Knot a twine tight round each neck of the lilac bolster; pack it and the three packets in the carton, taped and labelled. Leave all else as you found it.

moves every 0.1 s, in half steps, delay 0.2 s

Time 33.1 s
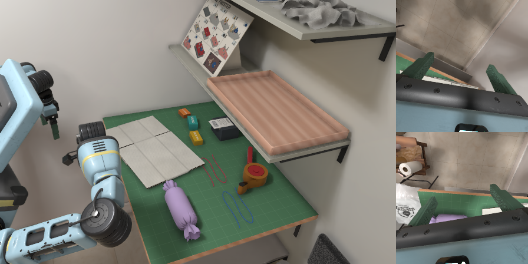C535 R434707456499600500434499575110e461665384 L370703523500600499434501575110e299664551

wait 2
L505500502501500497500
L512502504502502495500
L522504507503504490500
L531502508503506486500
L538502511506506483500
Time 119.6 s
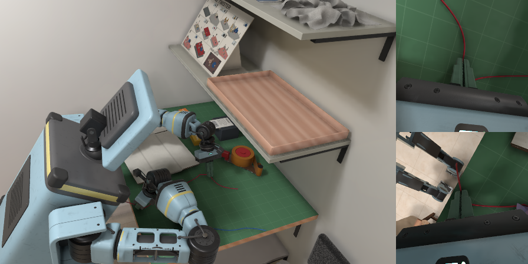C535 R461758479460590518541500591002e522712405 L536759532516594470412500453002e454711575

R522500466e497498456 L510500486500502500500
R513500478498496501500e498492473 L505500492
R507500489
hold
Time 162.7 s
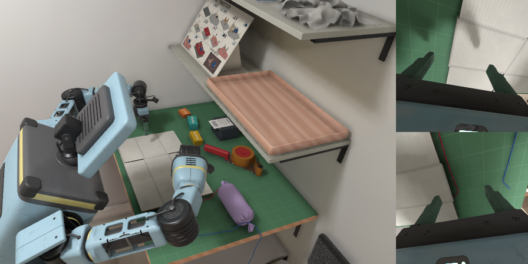C535 R507738478497600506543507410090e504678398 L450747598508598484542482411110e371707591

R502534495497502499500 L508514497
R507562489492502496500 L513526495500502500500
R508582486492502496500 L516534492
R505584490495502498500 L515540490501502502500
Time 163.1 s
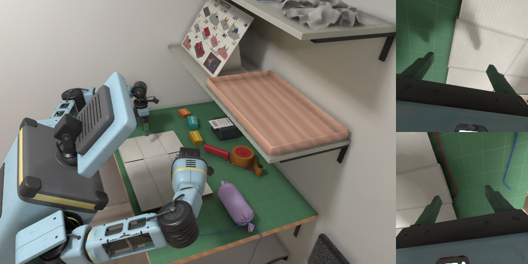C535 R507741478498600505542506410090e504680398 L451749597508598484542482411110e372707591

R502568495495502498500 L515538488
R496540508 L513524482497502499500
R492516518 L509510479495500498500
R489502523 L506500487497500497500
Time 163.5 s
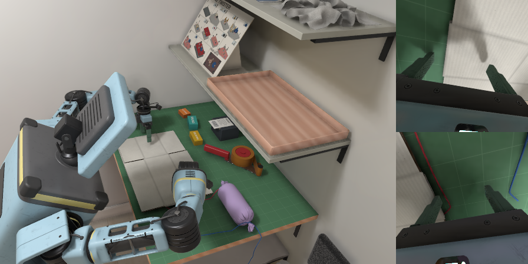C535 R508758476500600500541500409090e506687400 L454757595507598484541483410110e374709591

R489500523 L502500495
R489498523 L502500499497500499500
R487492528e493488522 L502498495495500498500
R485482529e493488522 L504496492490502495500
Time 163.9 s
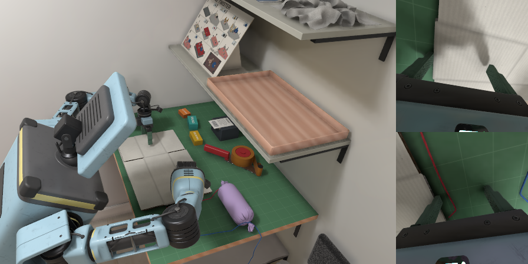C535 R507760479500600499541499409088e506688405 L455758593508598482540481411110e375710591

R484472527e493484515 L507492489485502493500
R486462525e495486508 L508488486479502491500
R489454521e494482507 L509486484474502486500
R488450519 L510484481469502486500
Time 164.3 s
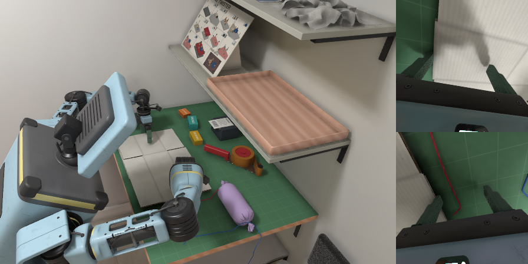C535 R506757482501600497540497409086e505686408 L454757595509597479541477412110e374710591

R487444518 L509480479465502485500
R490438514 L514476474461502482500
R493432509 L517474466456502480500
R495430504508500504500 L521472454454502479500
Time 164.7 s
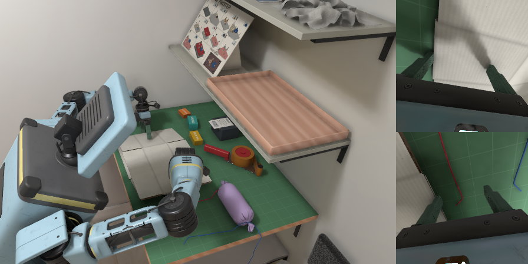C535 R505747483501600497541497409086e503681408 L454754595516592464538460417110e372710591

R497432499512500504500 L526472443451502478500
R502444493520500508500 L533474432454502479500
R505456490528498511500 L534480425459502481500
R502470493538498516500 L535482423461502482500
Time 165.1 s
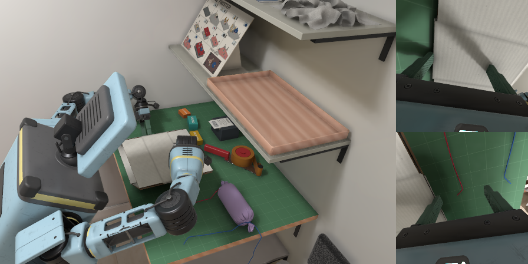C535 R505732482499600502541502409087e502675404 L457749589528574439531433432110e371712591

R497482499546500521500 L532484426462502484500
R495492504551498522500e511546419 L529486434467502485500e508510499
R493502509551498522500 L525490442472502487500e508512499
R490508514549498522500 L522492449477502489500e506514498
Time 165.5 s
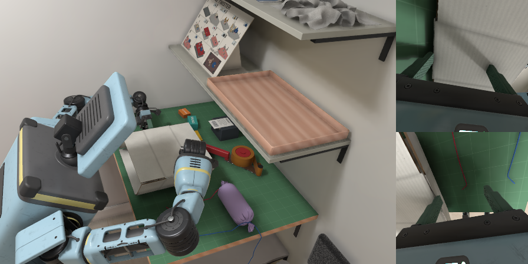C535 R507724479489596526539528412087e504680388 L463745576536548420520412456110e371716591

R489512517549498522500 L521494452480502492500
R486514520549498522500 L518494457485502493500
R485516523546498521500 L516494462487502494500
R486514525546498521500 L513496467487502494500
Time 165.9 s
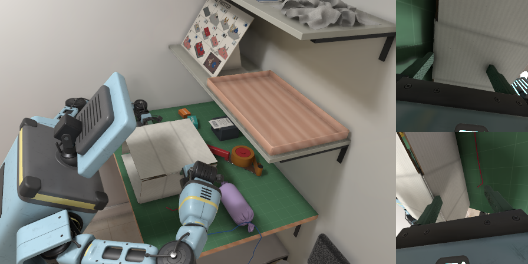C535 R507724480474577559531564430088e505693373 L467742568540526412511403477110e372719590

R486514525546498521500 L513498472489500493500
R486512525544498520500 L512496474492500495500
R486510525544498520500 L509496478492502496500
R484508527543498518500 L508496482492502496500
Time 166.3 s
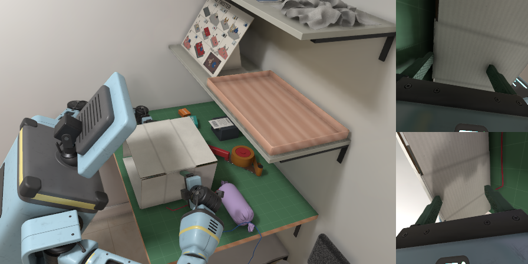C535 R505726483463544582518590460089e504711365 L469741564541511410505401490110e373722590

R486506526539500518500 L507498485492500496500
R490504519528500513500 L506498487495500498500
R494504513517500506500 L505498490499500498500
R496504508508500504500
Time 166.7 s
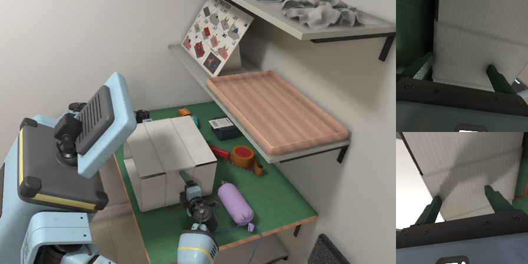C535 R503727487459509591504600492090e500731365 L470740561541501409501400499110e375724589

L502500493
hold
hold
R499488503494500502500 L502492493500500504500
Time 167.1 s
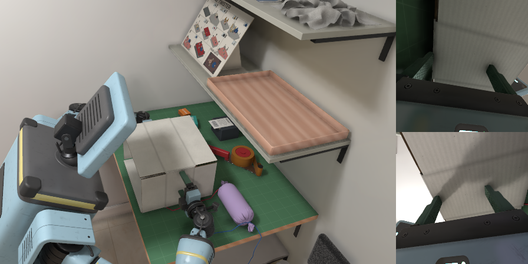C535 R503727489459498591499600501090e499737367 L470740561541499409500400501110e375725589

R500470504493500509500 L500482494498500511500
R502452506489498521500 L497468492494500524500
R505444507482498532500 L492456490487502535500
R505444509480500537500 L492450490485502540500
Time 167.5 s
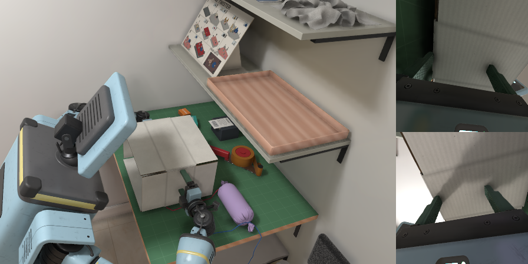C535 R503724489460499592496600499089e499735366 L470738560541499409503400503110e374724589

R507452508481500541500 L492450490484502544500
R507460508480500544500 L491454488484502544500
R505468509479500542500 L491458488484500544500
R505474509481500541500e509462507 L492464490482502545500
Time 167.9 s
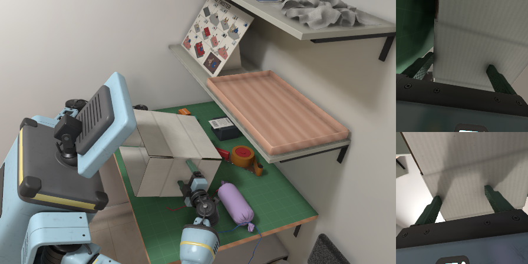C535 R505713490460499592468594487089e503726367 L468728560541499409531406515110e371720590

R503480509482498543500e507468508 L492468490482502545500
R505488509482500543500 L492472490482502543500
R503494508482500543500 L492476490482502543500
R503498508482500543500 L495480491484502544500
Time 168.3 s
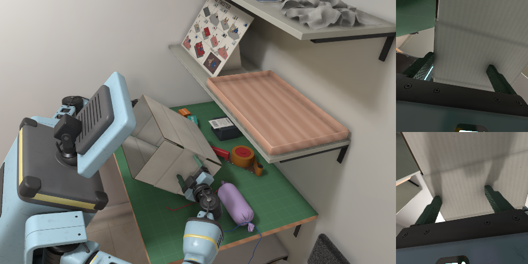C535 R507708491460500592441576474089e504719368 L466720559541499409559424527110e368716590

R503504508482500543500 L495486491484502544500
R500512506482498543500 L495492491482504543500
R498516507482498543500 L497494492482504543500
R496520506482498543500 L500498494482502543500
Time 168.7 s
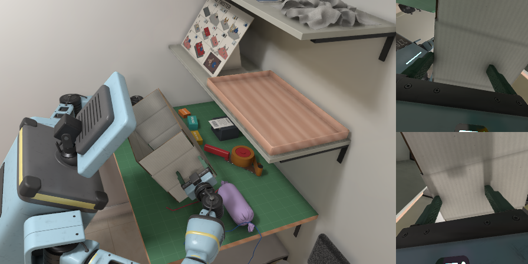C535 R509708491461500592420549466089e505715368 L465716558541500409579451536110e366714590

R491524503482496543500 L504502492482500543500
R475524501482486539500 L519504495484490538500
R456520501485476529500 L540504498486480531500
R432514502491468516500 L564504500491472516500e516496503
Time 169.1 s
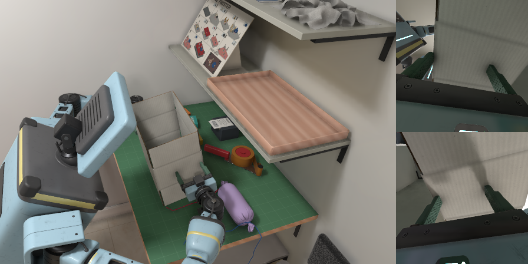C535 R509713491460500591410516460089e505715369 L464716558542499409590485542110e366713590

R420508502498466507500 L580506496498468505500
R439504501501474502500 L568504494500476500500
R469500503500488500500 L547502495500486500500
R487498500500496500500 L525500497500492500500
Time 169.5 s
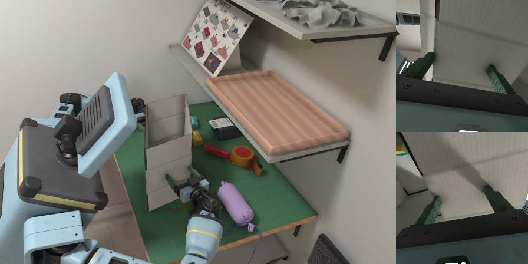C535 R497717491441500581419500441090e506716373 L477717559560500420580500560110e367713591

hold
R498498501
hold
hold
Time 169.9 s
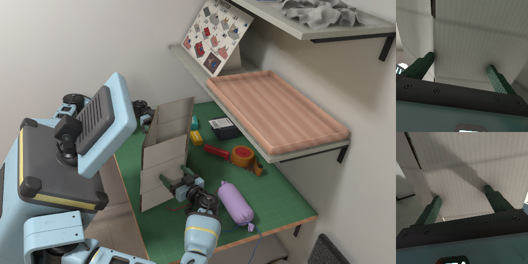C535 R493717491437500578422500437090e506716374 L483717558566500424576500566110e370713591

R500500500 L498500501
R504500500500502500500 L485500501500504500500
R517502500500506500500 L466502500500512500500
R550504503502516499500e499492492 L437504498500522500500
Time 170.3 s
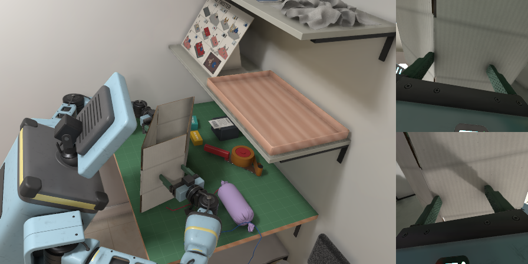C535 R493717491437500578422500437090e506716374 L483717558565500424576500565110e370713591

R577506506502526499500e498494490 L419506494500528500500
R570512506500526500500e497506492 L429512492500526500500
R550518507500518500500 L452518492500518500500
R525520505500510500500 L475520495500510500500
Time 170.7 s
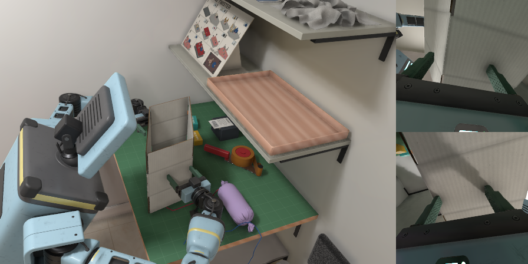C535 R502718492446500584416500446090e506715373 L471718558554500416584500554110e365713590

R507514502 L490514497
R500506500 L500506500
hold
hold
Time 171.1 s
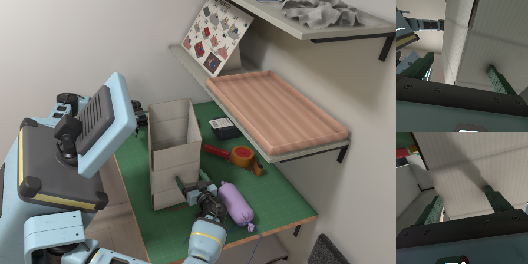C535 R509721493454500589411500454090e506717372 L464722556546500411589500546110e363713590

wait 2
R501500497 L499500503
R502500493 L498500505500502500500
R504500488500504500500 L495500510500504500500
R508500482500506500500 L492500518500506500500
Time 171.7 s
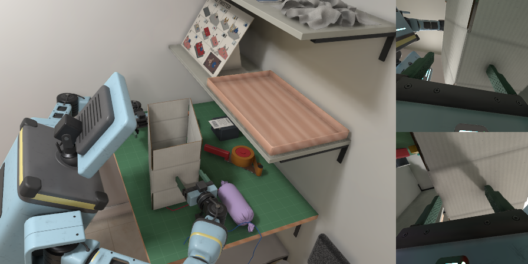C535 R509722492454500589411500454090e506718372 L464722557546500411589500546110e363713590

R515498471500506500500 L486498531500506500500
R518496461500506500500 L483496540500506500500
R514494463500506500500 L485496535500506500500
R511496472 L488496526
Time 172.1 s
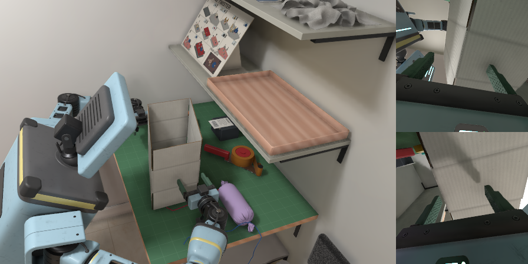C535 R512721487458500591409500458090e504717368 L461722562542500409591500542110e364713590

R505498485 L495498515500502500500
hold
R500500500
hold
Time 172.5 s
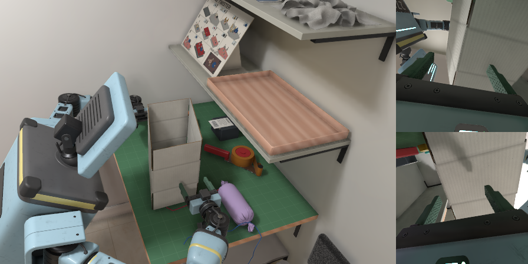C535 R514720482460500592408500460090e503717362 L459721567540500408592500540110e365713590

R500500500501500497460 L500500500502500499460
R497496499504500488460 L501496502507502489460
R495492493509500473460 L501492504514502474460
R491486488519498448467 L505486507524502450460
R486482486526496426500 L506480511534504430460
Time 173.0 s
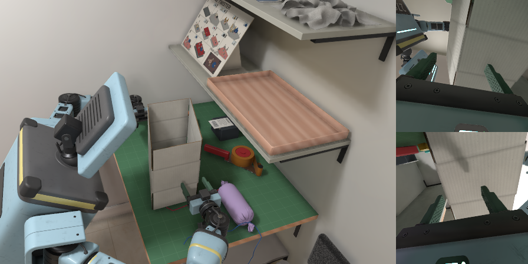C535 R513720482460500592409504460068e503717362 L459721567540500408592496539093e365713590

R484478485531494416500 L507476512540506419472
R483476483533494411500 L505476513543506414500e513494501
R482474481534494408500 L504474511542506412500
R480472482534492408500 L503470509542506412500
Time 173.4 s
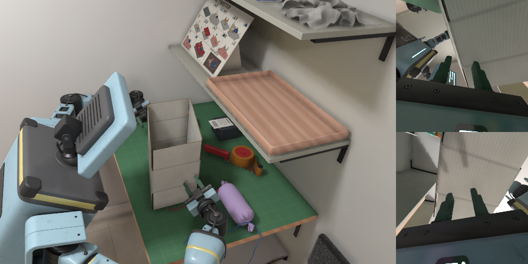C535 R511716479459504591425554463035e501718359 L460717569538504408579446530036e368714591

R479468482532492409500 L500468506543508414500
R479464484532490409500e495492487 L495466504545510413500
R477460485532486409500e497490492 L490460502545512413500
R476456487532484409500e499490496 L486454497545516413500
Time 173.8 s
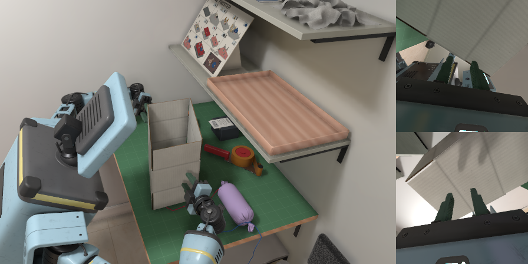C535 R506710475459510591481596481035e499719356 L461710571537510408527404501036e370713591

R472450489531482410500 L479448491545518415500
R471444490529480410500 L474446488546520417500
R470440488528480409500 L472442487546520417500
R471442490526480409500 L471442485546522417500
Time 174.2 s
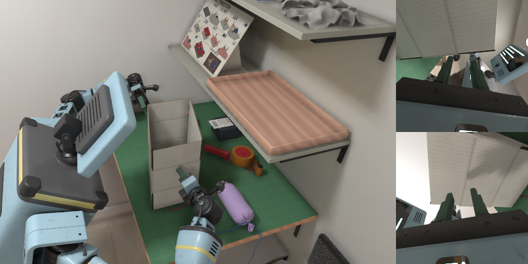C535 R501700472458517589549587507035e499716355 L458701570536518408462413469036e370711591

R471444490526480414500 L471444485545520419500e487480500
R473448491524480421500e505472509 L474450488541518427500
R480460492518486440500 L479462491531514446500
R488474496512492464500 L489476493519510465500
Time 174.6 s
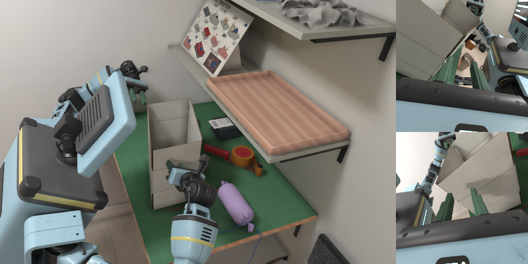C535 R495688470460527587589533531035e501711357 L452688567536528411417467456036e368707591

R496492500506496483500 L497490497509506484500
R498498501
hold
hold
